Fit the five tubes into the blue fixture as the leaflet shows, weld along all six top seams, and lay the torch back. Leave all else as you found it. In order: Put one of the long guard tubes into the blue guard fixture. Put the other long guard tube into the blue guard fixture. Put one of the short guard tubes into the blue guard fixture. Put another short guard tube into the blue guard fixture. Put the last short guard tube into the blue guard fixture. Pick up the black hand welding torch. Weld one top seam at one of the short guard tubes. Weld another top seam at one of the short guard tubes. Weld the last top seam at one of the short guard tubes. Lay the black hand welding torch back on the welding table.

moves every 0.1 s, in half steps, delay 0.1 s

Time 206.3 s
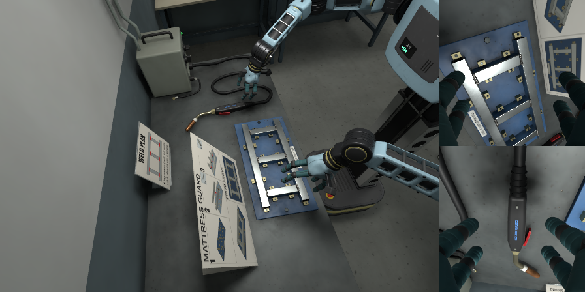C556 R512685451469595505519511402071t518457631i519544631m481543631r481457631e587610494 L549668326458591501410458513100t519558631i519442631m481442631r481558631e641623289

hold
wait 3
R502500503
hold
hold
hold
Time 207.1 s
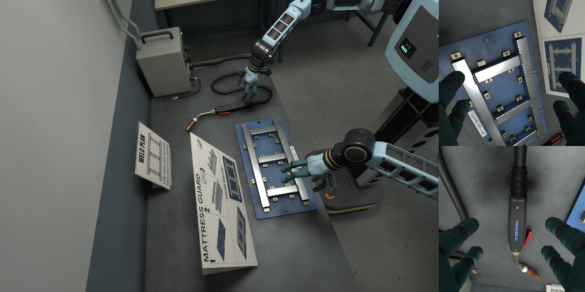C556 R512685451469595505519511402071t518457631i519544631m481543631r481457631e587610494 L549668326458591501410458513100t519558631i519442631m481442631r481558631e641623289

hold
hold
hold
hold
hold
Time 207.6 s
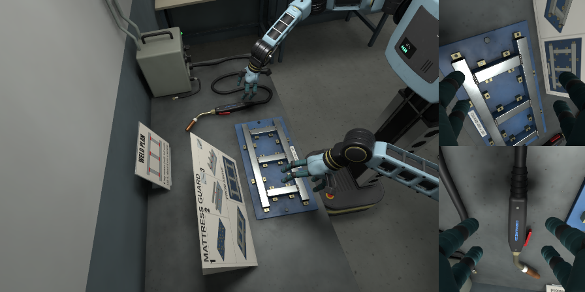C556 R512685451469595505519511402071t518457631i519544631m481543631r481457631e587610494 L549668326458591501410458513100t519558631i519442631m481442631r481558631e641623289

hold
hold
hold
hold
hold
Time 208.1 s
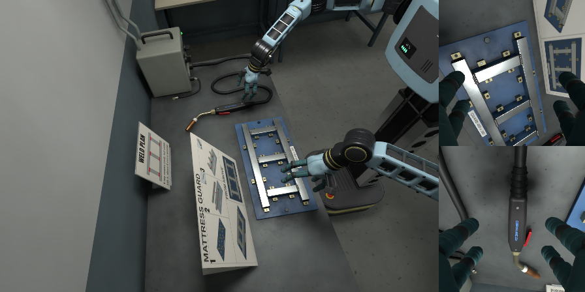C556 R512685451469595505519511402071t518457631i519544631m481543631r481457631e587610494 L549668326458591501410458513100t519558631i519442631m481442631r481558631e641623289

done
